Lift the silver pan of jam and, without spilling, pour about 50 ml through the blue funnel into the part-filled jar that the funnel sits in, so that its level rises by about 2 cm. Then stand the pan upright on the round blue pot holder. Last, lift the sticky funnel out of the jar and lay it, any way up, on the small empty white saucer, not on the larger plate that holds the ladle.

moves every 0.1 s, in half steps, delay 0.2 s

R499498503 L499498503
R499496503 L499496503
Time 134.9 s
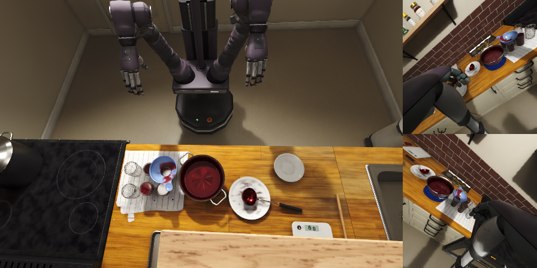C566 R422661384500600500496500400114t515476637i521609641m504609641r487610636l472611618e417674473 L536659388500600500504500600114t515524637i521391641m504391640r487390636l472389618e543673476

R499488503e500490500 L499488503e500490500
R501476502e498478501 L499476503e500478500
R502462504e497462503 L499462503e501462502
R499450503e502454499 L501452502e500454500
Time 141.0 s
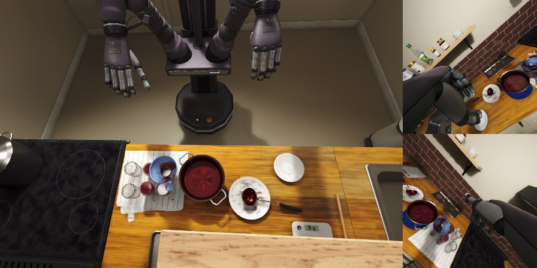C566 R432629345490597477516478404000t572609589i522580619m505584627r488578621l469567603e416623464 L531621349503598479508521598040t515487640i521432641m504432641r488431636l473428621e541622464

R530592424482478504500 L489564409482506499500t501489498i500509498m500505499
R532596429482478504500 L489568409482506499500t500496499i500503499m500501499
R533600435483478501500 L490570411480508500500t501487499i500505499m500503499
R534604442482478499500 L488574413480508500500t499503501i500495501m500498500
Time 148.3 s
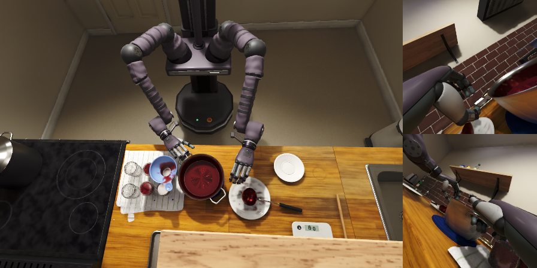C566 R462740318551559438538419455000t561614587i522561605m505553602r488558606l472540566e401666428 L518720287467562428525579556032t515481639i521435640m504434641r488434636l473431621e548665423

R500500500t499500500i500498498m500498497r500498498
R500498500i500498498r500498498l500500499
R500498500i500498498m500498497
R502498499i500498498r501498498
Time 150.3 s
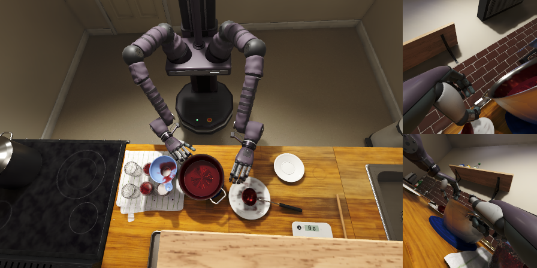C566 R464739315551559438538419454000t559614587i522550593m505546589r489548595l472540562e403667427 L518720287467562428525579556032t515481639i521435640m504434641r488434636l473431621e548665423

R504496498503500503500i500499498r500499498
R504496498504498505500i500499498m500499497r500499498
R504496498i500499498m500499497r500499498l500500499
R504496498505500507500i500499498r500499498
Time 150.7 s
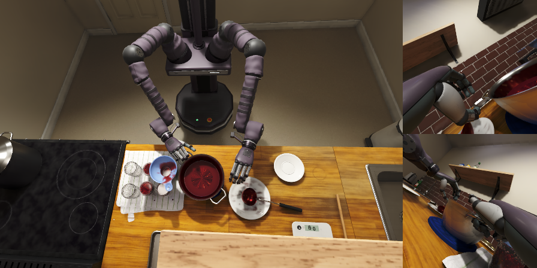C566 R464738314551560438538420453000t559614587i522549590m505545586r489546592l472540561e403667427 L518720287467562428525579556032t515481639i521435640m504434641r488434636l473431621e548665423

R504498498506500504500i500499498m500499497r500499498
R504498498506500504500i500499498r500499498l500500499
R504500498506498504500i500499498m500500497r500499498
R504500498503492503500i500499498r500499498
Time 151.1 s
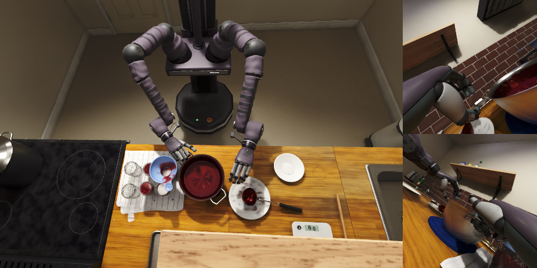C566 R464737314550562440540422452000t559614587i522547589m505544582r489545590l472540560e404665427 L518720287467562428525579556032t515481639i521435640m504434641r488434636l473431621e548665423

R503502501503486503500i500499497m500500497r500499498l500500499
R502502504503476501500r500499498
R502500506503470501500i500499497r500499498
R502500506503468501500m500500498r500499498l500500499
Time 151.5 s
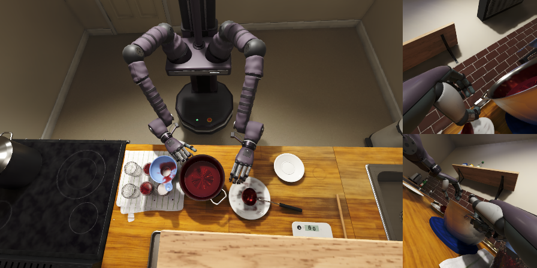C566 R465737314553563443543422454000t559614587i522545587m505545580r489544587l472540559e403667427 L518720287467562428525579556032t515481639i521435640m504434641r488434636l473431621e548665423

R503502507503472503500i500499497m500500498r500499498
R503502507503476503500m500500498r500499498
R506502508502482504500m500500498r500499498l500500499
R506502508501484502500r500499498
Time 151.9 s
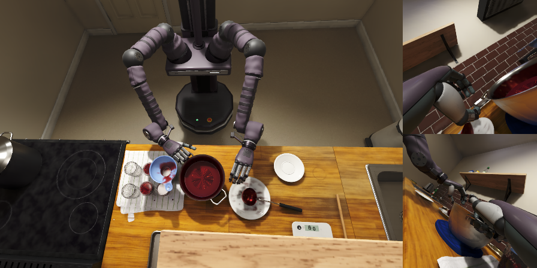C566 R465737315561563453550423461000t559614587i521545586m505545579r489542585l472540558e401672425 L518720287467562428525579556032t515481639i521435640m504434641r488434636l473431621e548665423

R507502510501484502500m500500498r500499498
R506502508503484501500m500500498r500499498l500500499
R506502508503484501500r500499498
R506502508503484501500m500500498r500499498
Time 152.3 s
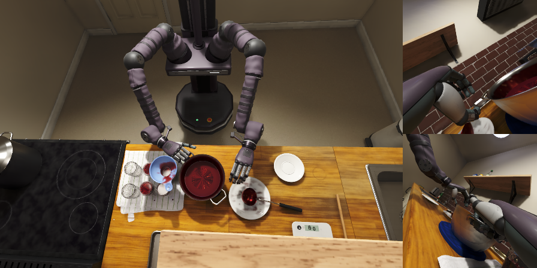C566 R465737316565563457553422466000t559614587i521545587m505545578r489541583l472541557e401675424 L518720287467562428525579556032t515481639i521435640m504434641r488434636l473431621e548665423

R507502510503486501500r500499498l500500499
R508502509503492501500m500500498r500500498
R508502509503502501500r500500498
R508500508503514501500m500500497r500500498
